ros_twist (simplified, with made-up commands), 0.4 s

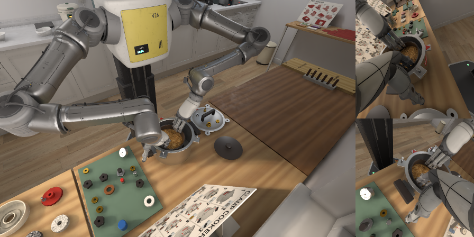R 466 -223 110, -7 -31 -95, -32 91 -27, 101, tips 10 -4 134, 25 114 132, 7 112 135, -11 112 130. L 399 1 103, -21 16 -97, -24 95 21, 96, tips 10 4 134, 25 -110 134, 7 -108 135, -11 -109 131. Base. Camera 839 -387 703, -55 44 -71, 61 79 2

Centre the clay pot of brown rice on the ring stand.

right_twist: {linear: {x: 0.004, y: 0.006, z: 0.018}, angular: {x: 0.07, y: -0.13, z: 0.00}}
right_gripper: {position: 0.083}
right_thumb: {thumb_x: 0.000, thumb_y: 0.000, thumb_z: 0.000}
right_index: {index_x: -0.003, index_y: -0.017, index_z: 0.003}
right_middle: {middle_x: -0.001, middle_y: -0.011, middle_z: -0.002}
right_ring: {ring_x: 0.000, ring_y: -0.009, ring_z: -0.001}
left_twist: {linear: {x: 0.005, y: 0.005, z: 0.028}, angular: {x: 0.08, y: -0.13, z: -0.01}}
left_gripper: {position: 0.081}
left_thumb: {thumb_x: 0.000, thumb_y: 0.000, thumb_z: 0.000}
left_index: {index_x: 0.000, index_y: 0.011, index_z: 0.001}
left_middle: {middle_x: 0.001, middle_y: 0.003, middle_z: -0.001}
left_ring: {ring_x: 0.000, ring_y: 0.005, ring_z: -0.002}
cmd_vel: {linear: {x: 0.000, y: 0.000}, angular: {z: 0.000}}
